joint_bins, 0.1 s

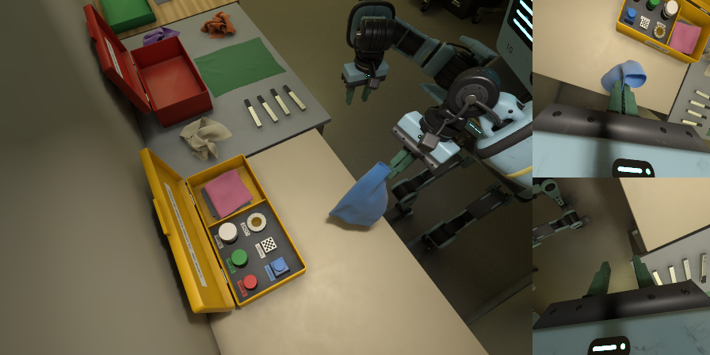R joints 153 64 -85 115 116 -111 -19, 418 -317 1002, -1 1 -100, 97 -26 -1, 40. L joints 157 2 -82 69 94 -99 75, 564 -34 1106, 42 -1 -91, 12 -99 6, 2. Torso joints 269. Base. Camera 929 125 1651, -19 -45 -87, -88 46 -5

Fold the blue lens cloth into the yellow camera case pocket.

128 128 128 128 128 128 128 92 128 129 129 130 127 129 143 0 128 128 128 128
